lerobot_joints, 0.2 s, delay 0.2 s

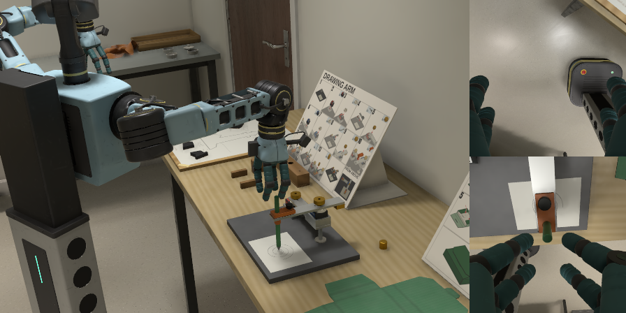R joints 72 140 -69 128 108 -92 114, 170 -503 184, -6 4 -100, -56 -83 1, 27, tips 18 -21 131, 19 22 131, -19 21 131, -19 -21 131. L joints -2 121 11 98 -58 93 -78, 405 427 290, 0 0 -100, 0 -100 0, 112, tips 19 66 131, 19 -66 131, -19 -66 131, -19 66 131. Torso joints 647. Base. Camera -816 -1293 830, 68 61 -40, 64 -76 -8
{"right_j1.pos": 71.8, "right_j2.pos": 140.3, "right_j3.pos": -69.4, "right_j4.pos": 127.9, "right_j5.pos": 107.8, "right_j6.pos": -92.2, "right_j7.pos": 113.8, "right_grip.pos": 24, "right_thumb_x.pos": 18.3, "right_thumb_y.pos": -21.5, "right_thumb_z.pos": 130.9, "right_index_x.pos": 18.6, "right_index_y.pos": 21.6, "right_index_z.pos": 130.6, "right_middle_x.pos": -18.6, "right_middle_y.pos": 21.1, "right_middle_z.pos": 130.7, "right_ring_x.pos": -18.6, "right_ring_y.pos": -21.2, "right_ring_z.pos": 130.8, "left_j1.pos": -2.4, "left_j2.pos": 121.1, "left_j3.pos": 11.0, "left_j4.pos": 97.7, "left_j5.pos": -58.0, "left_j6.pos": 93.0, "left_j7.pos": -77.7, "left_grip.pos": 100, "left_thumb_x.pos": 18.6, "left_thumb_y.pos": 66.1, "left_thumb_z.pos": 131.0, "left_index_x.pos": 18.6, "left_index_y.pos": -66.1, "left_index_z.pos": 131.0, "left_middle_x.pos": -18.6, "left_middle_y.pos": -66.1, "left_middle_z.pos": 131.0, "left_ring_x.pos": -18.6, "left_ring_y.pos": 66.2, "left_ring_z.pos": 131.0, "t1.pos": 646.7, "forward.pos": 0.0, "left.pos": 0.0, "turn_left.pos": 0.0}

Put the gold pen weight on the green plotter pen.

{"right_j1.pos": 65.6, "right_j2.pos": 122.5, "right_j3.pos": -63.4, "right_j4.pos": 104.3, "right_j5.pos": 105.0, "right_j6.pos": -96.3, "right_j7.pos": 109.2, "right_grip.pos": 25, "right_thumb_x.pos": 18.3, "right_thumb_y.pos": -21.9, "right_thumb_z.pos": 130.8, "right_index_x.pos": 18.6, "right_index_y.pos": 22.5, "right_index_z.pos": 130.3, "right_middle_x.pos": -18.6, "right_middle_y.pos": 21.8, "right_middle_z.pos": 130.6, "right_ring_x.pos": -18.6, "right_ring_y.pos": -22.0, "right_ring_z.pos": 130.7, "left_j1.pos": -2.4, "left_j2.pos": 121.3, "left_j3.pos": 11.2, "left_j4.pos": 97.4, "left_j5.pos": -57.8, "left_j6.pos": 93.2, "left_j7.pos": -77.8, "left_grip.pos": 100, "left_thumb_x.pos": 18.6, "left_thumb_y.pos": 66.1, "left_thumb_z.pos": 131.0, "left_index_x.pos": 18.6, "left_index_y.pos": -66.2, "left_index_z.pos": 131.0, "left_middle_x.pos": -18.6, "left_middle_y.pos": -66.2, "left_middle_z.pos": 131.0, "left_ring_x.pos": -18.6, "left_ring_y.pos": 66.1, "left_ring_z.pos": 131.0, "t1.pos": 644.6, "forward.pos": -0.1, "left.pos": -0.1, "turn_left.pos": 0.0}
